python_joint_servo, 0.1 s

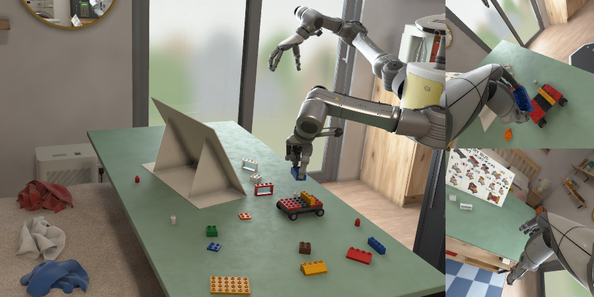R joints 68 109 -47 108 -81 70 -156, 500 -448 331, 0 1 -100, 100 0 0, 104, tips 9 -10 133, 25 112 135, 6 113 135, -11 113 131. L joints 74 56 -59 72 121 -81 -66, 700 246 151, 0 1 -100, 10 99 1, 37, tips 13 -15 134, 16 -88 135, 7 -48 68, -11 -46 60. Torso joints 640. Base. Camera 1314 1601 749, -24 -91 -34, -97 24 6
right.servo_j([1.180, 1.901, -0.820, 1.889, -1.412, 1.213, -2.728])
right.gripper.move(0.104)
right.move_thumb(0.009, -0.010, 0.133)
right.move_index(0.025, 0.112, 0.135)
right.move_middle(0.006, 0.113, 0.135)
right.move_ring(-0.011, 0.113, 0.131)
left.servo_j([1.300, 0.983, -1.033, 1.258, 2.115, -1.418, -1.152])
left.gripper.move(0.037)
left.move_thumb(0.013, -0.015, 0.134)
left.move_index(0.016, -0.088, 0.135)
left.move_middle(0.007, -0.048, 0.068)
left.move_ring(-0.011, -0.046, 0.060)
torso.move(0.640)
base.move(0.000, 0.000, 0.000)

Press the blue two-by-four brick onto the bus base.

right.servo_j([1.177, 1.900, -0.825, 1.880, -1.408, 1.211, -2.740])
left.servo_j([1.303, 0.976, -1.034, 1.251, 2.115, -1.420, -1.151])
left.gripper.move(0.022)
left.move_thumb(0.014, -0.050, 0.126)
left.move_index(0.020, -0.054, 0.127)
base.move(-0.008, -0.024, -0.010)
